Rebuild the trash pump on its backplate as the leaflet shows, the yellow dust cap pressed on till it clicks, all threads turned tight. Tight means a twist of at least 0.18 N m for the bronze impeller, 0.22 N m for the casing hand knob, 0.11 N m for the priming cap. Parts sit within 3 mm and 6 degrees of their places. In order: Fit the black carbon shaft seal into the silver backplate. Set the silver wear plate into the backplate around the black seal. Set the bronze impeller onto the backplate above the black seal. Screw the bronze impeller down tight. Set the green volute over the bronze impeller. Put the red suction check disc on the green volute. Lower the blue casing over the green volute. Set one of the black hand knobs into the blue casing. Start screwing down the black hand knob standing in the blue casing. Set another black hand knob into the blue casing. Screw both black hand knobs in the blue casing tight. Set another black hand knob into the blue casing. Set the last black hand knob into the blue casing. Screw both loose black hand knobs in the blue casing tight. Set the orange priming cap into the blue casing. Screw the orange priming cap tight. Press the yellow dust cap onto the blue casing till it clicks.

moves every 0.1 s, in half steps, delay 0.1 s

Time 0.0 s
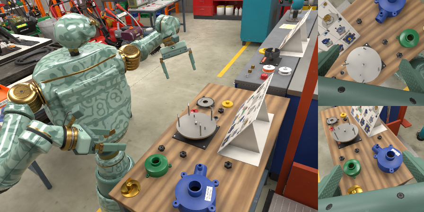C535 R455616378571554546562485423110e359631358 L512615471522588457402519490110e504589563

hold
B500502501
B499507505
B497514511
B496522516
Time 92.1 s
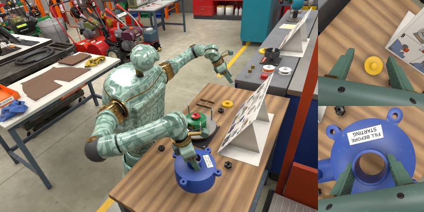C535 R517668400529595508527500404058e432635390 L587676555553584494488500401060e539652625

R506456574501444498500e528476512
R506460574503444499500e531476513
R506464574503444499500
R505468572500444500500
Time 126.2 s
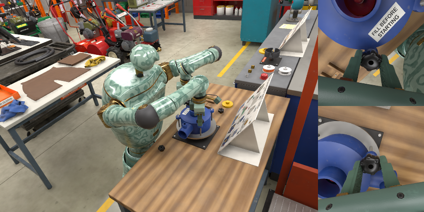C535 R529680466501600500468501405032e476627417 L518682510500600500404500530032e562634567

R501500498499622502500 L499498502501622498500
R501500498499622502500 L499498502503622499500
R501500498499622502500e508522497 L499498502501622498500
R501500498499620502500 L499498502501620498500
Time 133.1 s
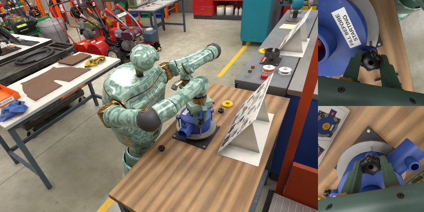C535 R530680466501600501401501485032e477631416 L518682510500600500482500598032e561631568

R501498498499622502500 L499498502500620500500
R501498498499622502500 L500498500500622500500
R501498498499622502500 L500498500500622500500
R499498497499596502500 L500498500500596500500
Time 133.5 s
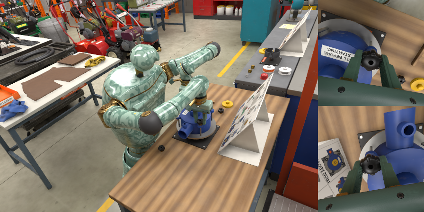C535 R530680466501600500425501566032e478635416 L518682510500600500564500577032e560629569

R498498499501548503500 L500498500500548500500
R498498499501514503500
L500498500500502500500
hold
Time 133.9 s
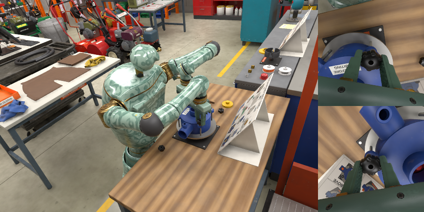C535 R530680466501600500450501587032e478635416 L518682510500600500585500553032e560628569

hold
R498498499501500503515 L500498500500500500515
hold
hold
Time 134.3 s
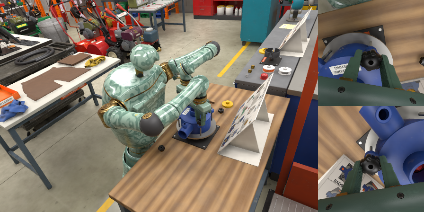C535 R530680466501600500451501587047e478635416 L518682510500600500585500552047e560628569

hold
R499498502500474500500 L499500502500474500500
R499498502500428500500 L499500502500428500500
R499500502500394500500 L497500501501394498500
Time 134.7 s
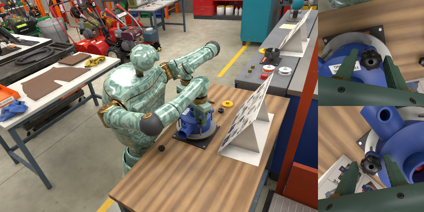C535 R530680466500600500439500580047e478634416 L518682510500600500578500563047e560629569

R497500501500382500500 L497498501501382498500
R498498499502380501500 L497498501498380499500
R498498499500380500500 L499500502498380499500
R500498500500380500500 L499500502500380500500
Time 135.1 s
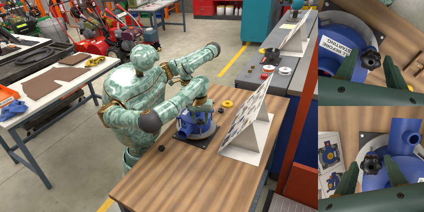C535 R530680466500600500400500508047e477631416 L518682510500600500505500600047e561631568

R497500501500380500500 L500498500500380500500
R498498499502380501500 L498498499498380499500
R498498499502380501500 L497500501498380499500
R500498500503380499500 L497500501500382500500
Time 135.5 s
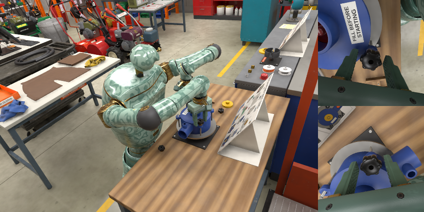C535 R530680465499600500429500429047e476627417 L518682510500600500427500568047e562633567

R499500502501382498500 L500500500500382500500
R498500499501382498500 L500498500501380498500
R498498499500380500500 L497498501501380498500
R500498500500380500500 L497500501500380500500
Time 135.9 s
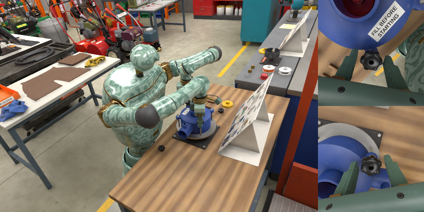C535 R530680465500600500507500400047e475625418 L518682510500600501401500489047e563636566

R499498502500380500500 L500500500498382499500
R500498500502380501500 L500500500498382499500
R500498500502380501500 L498498499501380498500
R500500500502380501500 L497500501500380500500
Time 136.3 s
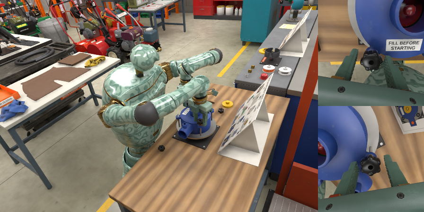C535 R530680465500600500581500441047e475623418 L518682510500600500443500418047e563640564

R499500502500380500500 L500500500500380500500
R499500502500382500500 L499500502500380500500e504526488
R499498502502382501500 L500498500501380498500
R500498500502380501500 L500498500499382497500
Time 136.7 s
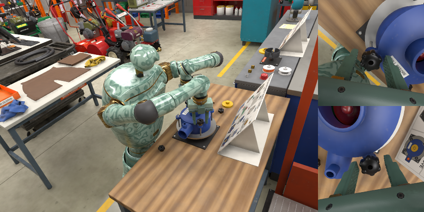C535 R530680465500600500598500522047e475622419 L518682510500600500526500403047e564645562

R500498500503380499500 L500500500498382499500
R497500501501402498500 L499500502500402500500
R497500501500440500500 L497500501500440500500
R500498500500474500460 L498500499500474500460
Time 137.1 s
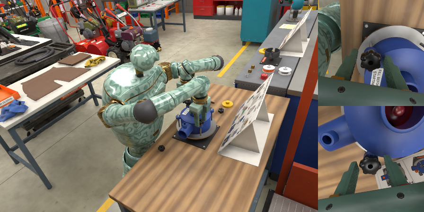C535 R530680465500600500556500583047e474621419 L518682510500600500585500447047e565648561

R500498500500492500460 L499500502500492500460
R499498502500498500460 L500498500500498500467
R499500502500500500490
R497500501500526500490 L500498500500528500500
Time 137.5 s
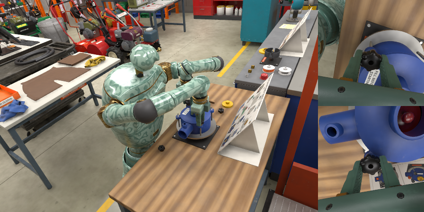C535 R530680465500600500550500587032e474621419 L518682510500600500588500453032e565649561

R497500501500574500490 L500498500500574500500
R497500501500608500500 L500498500502608501500
R499500502497620501500 L499498502502620501500
R499500502497622501500 L499498502502622501500
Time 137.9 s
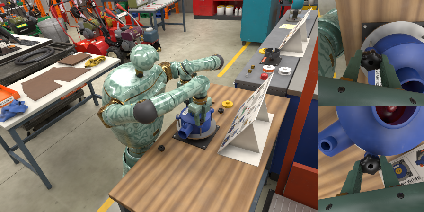C535 R530680465500600500587500548032e474622419 L518682510500600500551500414032e564645563

R499500502497622501500 L499498502502622501500
R499500502497622501500e504510497 L497498501502622501500
R499500502497622501500 L497498501502622501500
R501500503499622502500 L497498501502622501500
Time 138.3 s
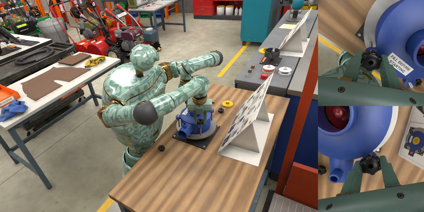C535 R530680465500600500593500464032e475624418 L518682510500600499467499406032e563640565

R501500503499622502500 L499498502503622499500
R502500501499624502500 L499498502503622499500
R502500501499624502500 L499498502503620499500
R502500501499622502500 L499498502503620499500
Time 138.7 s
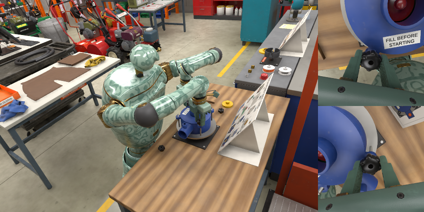C535 R529680465500600500532500405032e475626417 L518682509500600499406500465032e563636567

R502500501499622502500 L499498502503622499500
R503500499499622502500 L499498502503622499500
R503500499499624502500 L499498502501622498500
R503500499499624502500 L499498502501622498500
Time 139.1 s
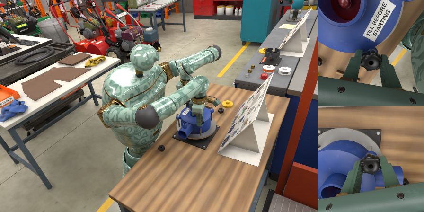C535 R529680466500600501449501414032e476628417 L518682510499600499413500549032e562633568

R503500499497622501500 L499498502501622498500
R503500499499622502500e509518500 L499498502501620498500
R501500498499622502500 L499498502501620498500
R501500498499624502500 L499498502501622498500
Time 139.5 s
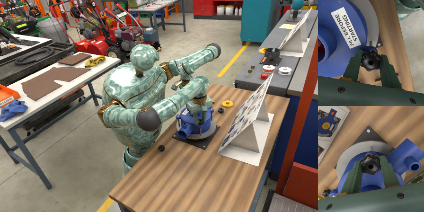C535 R530680466501600501401501484032e477631416 L518682510499600500482500598032e561631568

R501500498499624502500 L499498502501622498500
R501500498499624502500 L499498502501622498500
R499500497499622502500 L500498500500620500500
R499500497499596502500 L500498500500594500500
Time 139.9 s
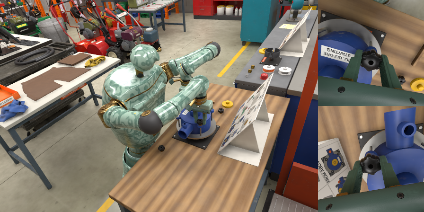C535 R530680466501600500425501566032e478634416 L518682510500600500564500577032e560629569

R498500499499550502500 L500498500500550500500
hold
hold
hold
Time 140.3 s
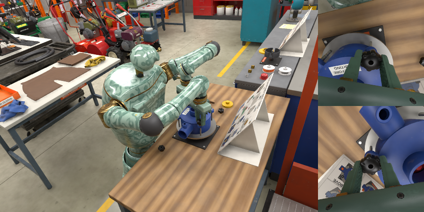C535 R530680466501600500450501586032e478635416 L518682510500600500585500552032e560628569

R498498499501500503515 L500498500500498500515
hold
hold
hold
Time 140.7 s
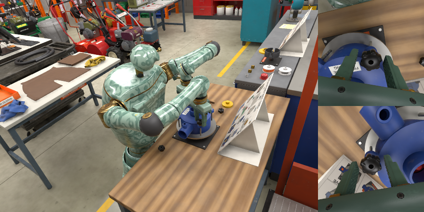C535 R530680465500600501450500586047e478635416 L518682510500600500585500553047e560628569

R499500502500474500500 L499498502500476500500
R499500502500430500500 L499500502498430499500
R499498502500394500500 L499500502499394497500
R498498499500382500500 L497500501500382500500
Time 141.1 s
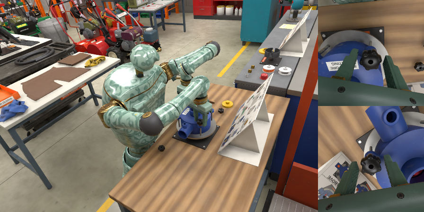C535 R530680466500600500425500566047e478633416 L518682510500600500564500577047e560629569

R498500499500380500500 L497498501500380500500
R498500499500380500500 L500498500500380500500
R499498502501380498500 L500500500500380500500
R499498502503382499500 L497500501500380500500
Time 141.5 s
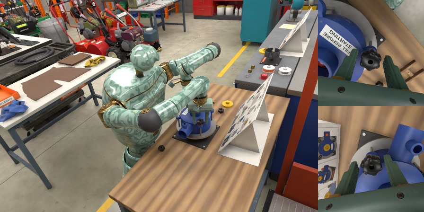C535 R530680466500600500401500486047e477630417 L518682510500600500483500599047e561632568

R498498499502382501500 L497500501498382499500
R498498499500380500500 L497500501499382497500
R497498501500380500500 L499498502501380498500
R497500501500380500500 L498498499500380500500
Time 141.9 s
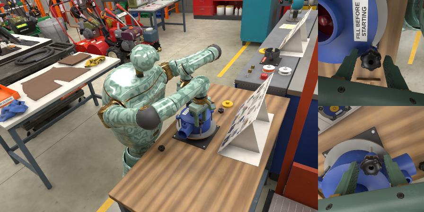C535 R530680466500600500446500416047e476627417 L518682510500600500414500552047e562634567

R500500500503380499500 L498500499498380499500
R500498500502380501500 L500500500498380499500
R500498500500380500500 L499500502500380500500
R500498500501380498500 L500498500500382500500
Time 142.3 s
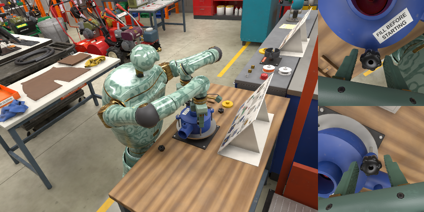C535 R530680465499600500529500404047e476625418 L518682510500600500405500468047e563637566

R498500499502382501500 L497498501500382500500
R498500499502382501500 L498498499501380498500
R500498500500380500500 L499500502501380498500
R499498502501380498500 L500500500498380499500
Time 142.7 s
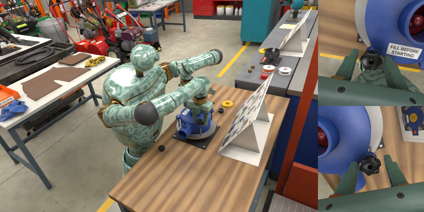C535 R530680465500600500591500459047e475623419 L518682510500600501462500407047e564641564

R499498502502380501500 L500500500498380499500
R500500500502380501500 L500500500500380500500
R500500500500380500500 L499500502500382500500e503530486
R499498502500380500500 L497500501500382500500
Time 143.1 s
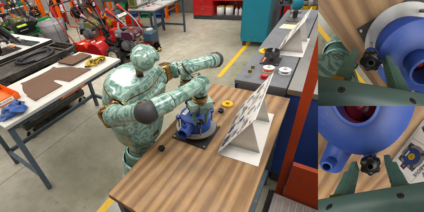C535 R530680465500600500590500543047e475622419 L518682510500600500546500411047e564646562

R499498502500402500500 L497498501500402500500
R499500502502442501500 L500498500501440498500
R500500500500474500460 L500500500501474498460
R500498500500492500460 L500500500500492500460
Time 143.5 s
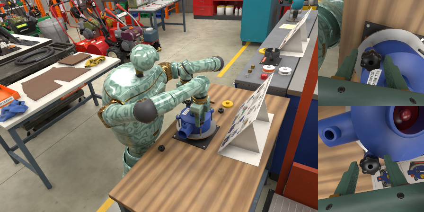C535 R530680466500600500552500586047e475621419 L518682510500600500587500451047e565649560

R497498501500498500461 L497500501500498500460
L500498500500500500490
R499498502500524500500 L500498500500528500490
R499498502500568500500 L500498500500574500490
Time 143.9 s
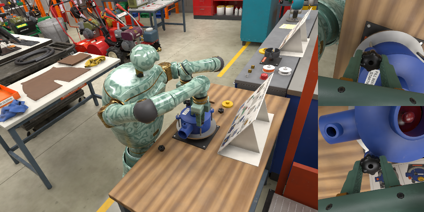C535 R530680465500600500551500586032e475621419 L518682510500600500588500452032e565648560

R499498502500602500500 L500498500499608502500
R499498502500614500500 L498498499499620502500
R499498502498616499500 L497498501502622501500
R499498502498614499500 L497498501502622501500
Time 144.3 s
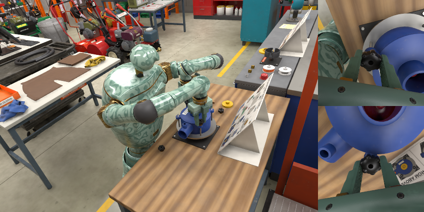C535 R530680465500600500594500533032e475622419 L518682510501600500531500405032e564643563

R501498503498614499500 L497498501502620501500
R501498503497616501500e505512498 L497498501502620501500
R501498503497616501500 L497498501502622501500
R501498503497616501500 L497498501504622502500
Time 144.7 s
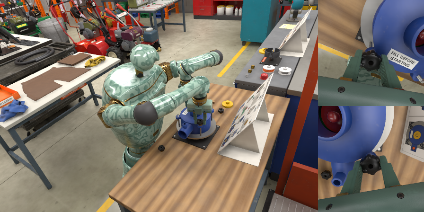C535 R529680465500600500589500454032e475625418 L518682509501600499447499415032e563639565

R503498504498616499500 L497498501504622500500
R504498502498616499500 L498498504503622499500
R504498502498614499500 L498498504503622499500
R504498502497616501500 L498498504503620499500
